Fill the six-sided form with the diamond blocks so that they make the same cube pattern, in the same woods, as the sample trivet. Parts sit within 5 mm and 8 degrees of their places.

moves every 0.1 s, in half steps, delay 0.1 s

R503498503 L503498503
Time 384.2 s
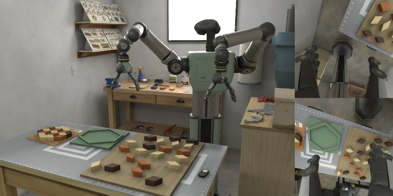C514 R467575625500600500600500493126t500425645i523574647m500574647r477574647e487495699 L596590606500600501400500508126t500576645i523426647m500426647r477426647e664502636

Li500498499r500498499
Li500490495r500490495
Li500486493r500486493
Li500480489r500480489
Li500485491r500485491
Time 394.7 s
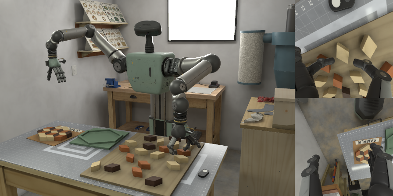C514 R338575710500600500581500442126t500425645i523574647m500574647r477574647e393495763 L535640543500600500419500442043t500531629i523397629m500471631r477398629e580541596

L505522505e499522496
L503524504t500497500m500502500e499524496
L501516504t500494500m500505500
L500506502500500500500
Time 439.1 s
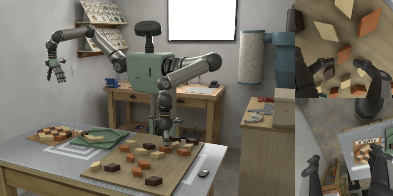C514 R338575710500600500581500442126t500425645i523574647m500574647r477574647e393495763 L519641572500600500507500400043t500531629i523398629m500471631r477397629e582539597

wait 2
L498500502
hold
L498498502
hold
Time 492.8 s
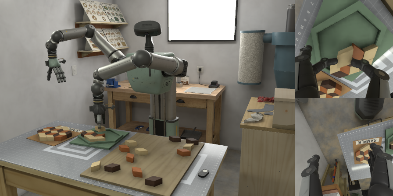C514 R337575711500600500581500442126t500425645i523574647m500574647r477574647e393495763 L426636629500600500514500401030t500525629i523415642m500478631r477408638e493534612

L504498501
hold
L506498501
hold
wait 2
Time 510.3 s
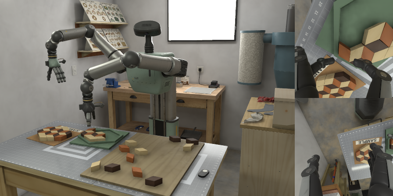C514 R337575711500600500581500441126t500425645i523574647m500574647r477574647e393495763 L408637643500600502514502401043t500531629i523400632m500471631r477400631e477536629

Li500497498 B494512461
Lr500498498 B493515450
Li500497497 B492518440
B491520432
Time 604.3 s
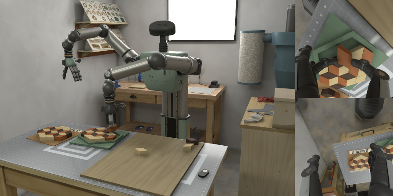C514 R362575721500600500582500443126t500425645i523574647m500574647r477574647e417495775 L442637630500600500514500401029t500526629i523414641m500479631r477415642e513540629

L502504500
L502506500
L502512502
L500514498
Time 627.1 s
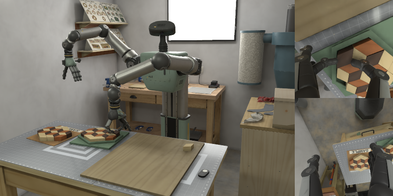C514 R362575721500600500582500443126t500425645i523574647m500574647r477574647e417495775 L450644626500600501422500437029t500525629i523415642m500479631r477416642e518540624

L502500502
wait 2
Lt500499500m500503499
L502498500t500500501m500501500
Lt500501500m500499500
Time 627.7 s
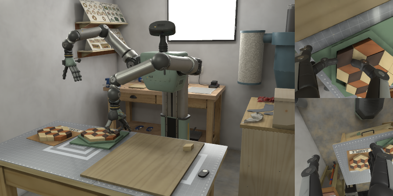C514 R362575721500600500582500443126t500425645i523574647m500574647r477574647e417495775 L450645626500600500422500437029t500525629i523415642m500478631r477416642e518540624

L502494500
L506486501t500502500m500498500
L512478500500498500500t500504500i500493496m500495500r500493496
L525470492500490500500t500506500i500488492m500493500r500489493
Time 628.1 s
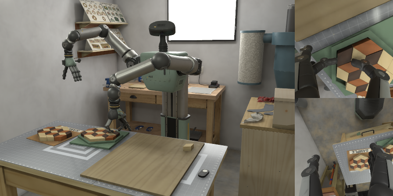C514 R362575721500600500582500443126t500425645i523574647m500574647r477574647e417495775 L450643626500600501422500437032t500527629i523415642m500477631r477416642e518539624

L541468481500484500500t500504500i500488492r500488492
L562474469500480500500i500490493r500489492
L579478462500478500500i500493494r500492494
L588484457500478500500r500494496e577484461
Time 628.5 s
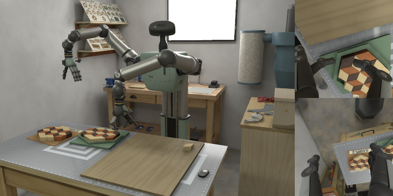C514 R362575721500600500582500443126t500425645i523574647m500574647r477574647e417495775 L460637621500600500431500428042t500531629i523401633m500471631r477402633e527535619

L592488456502480500500i500496496e579486464
L596490454500478500500r500499499e584490468
L594494456500478500500
L596496454500478500500r500498498
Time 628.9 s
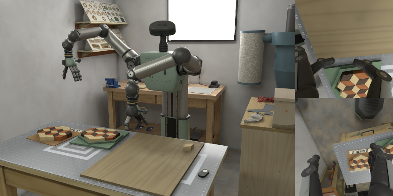C514 R362575721500600500582500443126t500425645i523574647m500574647r477574647e417495775 L479635612500600500443500418043t500531629i523401632m500471631r477399631e545532611

L596496454500480500500
L596498454500480498500
L596498454500478498500e580498493
L594498456500478500500
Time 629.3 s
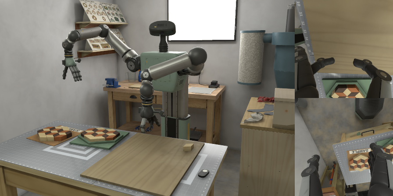C514 R362575721500600500582500443126t500425645i523574647m500574647r477574647e417495775 L499634601500600500457500410043t500531629i523401632m500471631r477400631e565532606

L594500456500478500500
L594504456500480498500
L596504454500480500500
L596506454500478500500e571510510
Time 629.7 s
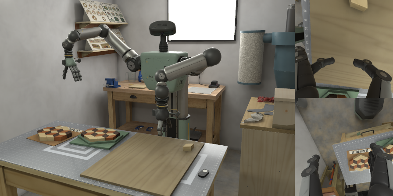C514 R362575721500600500582500443126t500425645i523574647m500574647r477574647e417495775 L519635591500600500472500404043t500531629i523401632m500471631r477400631e584534606

L596508455500478500500
L588508459500478500500
L583512462500478498500
L568514468500480498500
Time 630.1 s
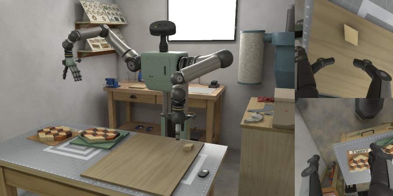C514 R362575721500600500582500443126t500425645i523574647m500574647r477574647e417495774 L539637582499600501488501401043t500531629i523401632m500471631r477400631e600537609

L551514477500482498500
L534512484500486500500
L519508493500492500500
L508504499
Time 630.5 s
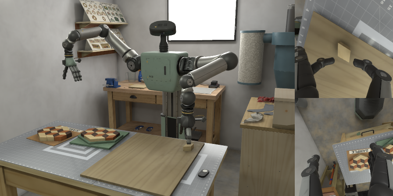C514 R362575721500600500582500443126t500425645i523574647m500574647r477574647e417495774 L548640576500600501500501400043t500531629i523401632m500471631r477400631e607540611

L502500502
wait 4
L500498502
hold
hold
hold
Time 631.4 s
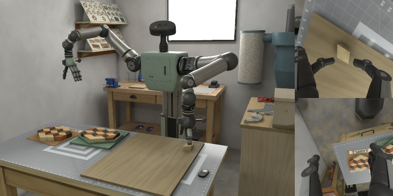C514 R362575721500600500582500443126t500425645i523574647m500574647r477574647e417495774 L549640576500600501501501400043t500531629i523401632m500471631r477400631e607540611

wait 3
L503510506498500500500
L503522508
L503526506
L502520502498500500500t500497500i500496497m500502500r500498498
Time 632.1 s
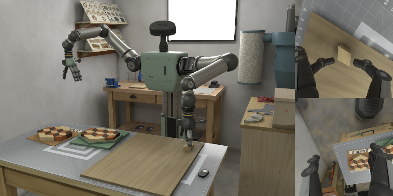C514 R362575721500600500582500443126t500425645i523574647m500574647r477574647e417495774 L549643577500600500501500400043t500531629i523401632m500471631r477400631e608541611

L502512502t500494500m500505500
L500504502m500505500
L500500502t500495500m500505500
Lm500505500
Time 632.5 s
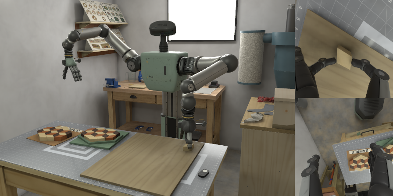C514 R362575721500600500582500443126t500425645i523574647m500574647r477574647e417495774 L549646577500600499501499400034t500527629i523398629m500475631r477400632e608543611

Lm500505500
L502500502t500502499m500501499
Lt500500499i500503502m500504498r500499499
Lt500499498i500506505m500505497r500502502
Lt500497499i500506505m500505498r500504503
Li500506505m500504499r500504503
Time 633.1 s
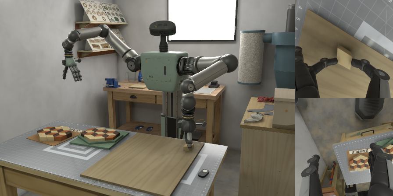C514 R362575721500600500582500443126t500425645i523574647m500574647r477574647e417495774 L549646577500600499501499400030t500526629i523400631m500478630r477401633e608543611

Li500506505r500504503
L500496502t500497499i500507505r500505504
L500490502r500505504
L500474502i500503502m500504499r500503502
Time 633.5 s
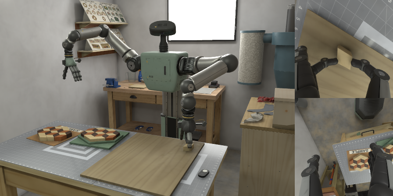C514 R362575721500600500582500443126t500425645i523574647m500574647r477574647e417495774 L549646577500600499501499400030t500526629i523407637m500479630r477406637e608543611

L500460502i500503502m500505499r500500499
L495452507500502500500
L488454512500506500500
L467464522500512500500
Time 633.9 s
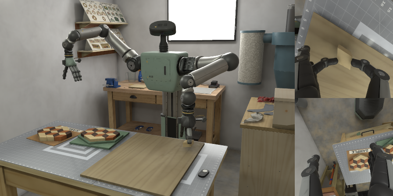C514 R362575721500600500582500443126t500425645i523574647m500574647r477574647e417495774 L549639577500600499500499400029t500526629i523411640m500479631r477412640e609541612

L449478533502516500500
L426484545500518500500e442478483
L414488553500520500500
L406488558500520500500
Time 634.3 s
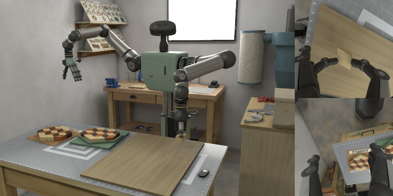C514 R362575721500600500582501443126t500425645i523574647m500574647r477574647e417495774 L538633584500600499489499401029t500526629i523412640m500479631r477412641e602537610

L409492560500520500500
L409494560500520500500e413484488
L406494558500520500500e407484491
L406494558502518502500e408490495
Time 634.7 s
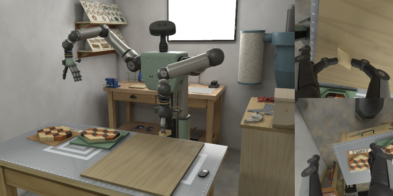C514 R362575721500600500582500443126t500425645i523574647m500574647r477574647e417495774 L518632596501600499474499403029t500526629i523412640m500479631r477412641e585533607

L408494558502518502500e409492501
L410496558500520500500
L408498558500520500500
L408498558500518502500
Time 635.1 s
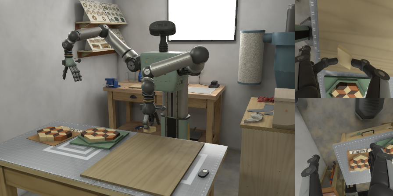C514 R362575721500600500582500443126t500425645i523574647m500574647r477574647e417495774 L497631609501600500461500408029t500526629i523412640m500479631r477412641e565531607

L408498558500518502500
L408500558500520502500e402498531
L408502558500520502500
L408502558500520502500
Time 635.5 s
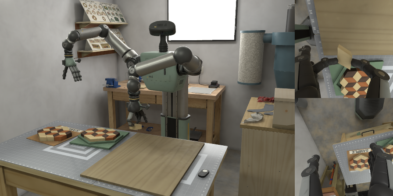C514 R362575721500600500582500443126t500425645i523574647m500574647r477574647e417495775 L477631621501600500448500415029t500526629i523412640m500479631r477412641e544531612

L412504557500520500500
L411504560500520500500
L412504557500518502500
L416506555500518502500
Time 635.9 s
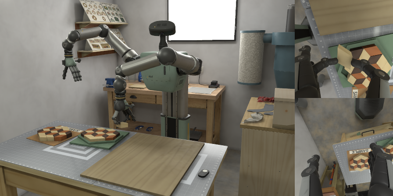C514 R362575721500600500582500443126t500425645i523574647m500574647r477574647e417495775 L456632634501600500436501423029t500526629i523412640m500479631r477412641e524533622

L421510550500518502500
L436510541500518502500
L453508532498516502500
L471506519498512502500
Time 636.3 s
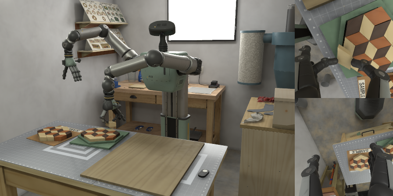C514 R362575721500600500582500443126t500425645i523574647m500574647r477574647e417495775 L438634645501600501426501433029t500526629i523412640m500479631r477412641e508536635

L486506511500508502500
L497502505
L502500502
hold
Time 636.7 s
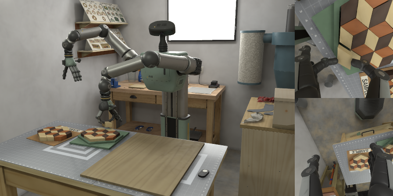C514 R362575721500600500582500443126t500425645i523574647m500574647r477574647e417495775 L434636647500600501422500438029t500526629i523412640m500479631r477412641e504538640

hold
hold
hold
L506498499
hold
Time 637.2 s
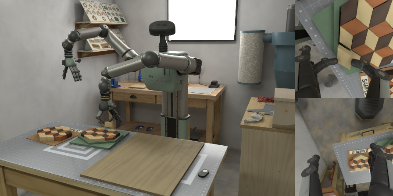C514 R362575721500600500582500443126t500425645i523574647m500574647r477574647e417495775 L434636647500600500422500438029t500526629i523412640m500479631r477412641e504538639

hold
L504498501
hold
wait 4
L507506503500498498500
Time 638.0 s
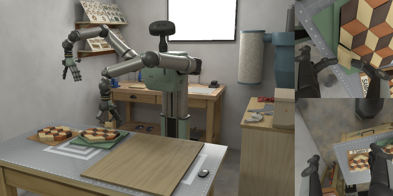C514 R362575721500600500582500443126t500425645i523574647m500574647r477574647e417495775 L434636647500600500422500438029t500526629i523412640m500479631r477412641e505538639

L507514503t500497499m500506497
L505516503
L502516502
L502514498
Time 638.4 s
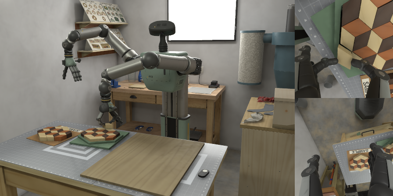C514 R362575721500600500582500443126t500425645i523574647m500574647r477574647e417495775 L434639648501600500422501437029t500526629i523412640m500479631r477412641e504540640

L503512495
L504514497
L504516499
L502512500
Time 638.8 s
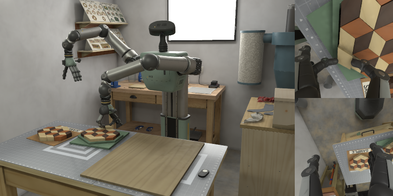C514 R362575721500600500582500443126t500425645i523574647m500574647r477574647e417495775 L434643647501600500422501437029t500526629i523412640m500479631r477412641e503542640

L502504500
L504502501
hold
hold
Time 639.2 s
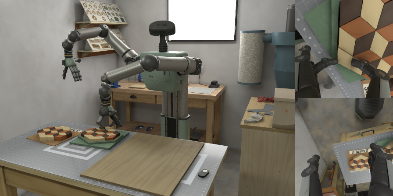C514 R362575721500600500582500443126t500425645i523574647m500574647r477574647e417495775 L434644647501600500422501437029t500526629i523412640m500479631r477412641e503543640

hold
L502498500t500498500m500503499r500497498
Lt500500499m500501500r500499500
L502498500t500501500m500499500
L502494500
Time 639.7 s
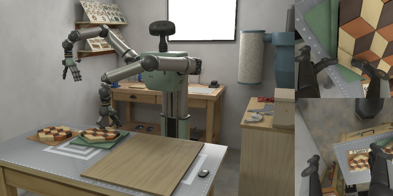C514 R362575721500600500582500443126t500425645i523574647m500574647r477574647e417495775 L434644647501600500422501437030t500526629i523412640m500479631r477412641e503543640

L504484501t500502500m500498500r500501500
L506474501t500501500i500493495m500497500r500493495
L513466494t500504500i500490493m500494500r500489492e506474499
L521460482t500507501i500489492m500492500r500488491
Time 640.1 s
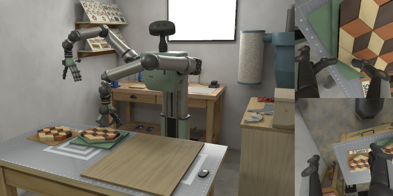C514 R362575721500600500582500443126t500425645i523574647m500574647r477574647e417495775 L434641647500600500422501437033t500527629i523409638m500477631r477409639e504542640

L534446470t500510505i500492493m500490503r500492493
L540432463t500510508i500495495m500489507r500495495
L544424458t500506506i500496497
L544426458i500498498r500497498
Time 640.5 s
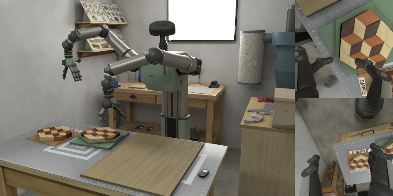C514 R362575721500600500582500443126t500425645i523574647m500574647r477574647e417495775 L441628640500600500422500437055t500537634i523402633m500465636r477400631e510533634

L540432463i500496496
L535440468
L526454475t500500499i500498498
L519468483t500500499e511474504
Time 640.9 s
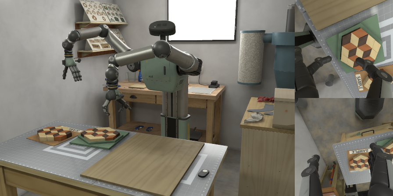C514 R362575721500600500582500443126t500425645i523574647m500574647r477574647e417495775 L448615632500600500422500437059t500539637i523398629m500462638r477397629e520523629

L511484492e502480510
Le497494507
L504498501
hold
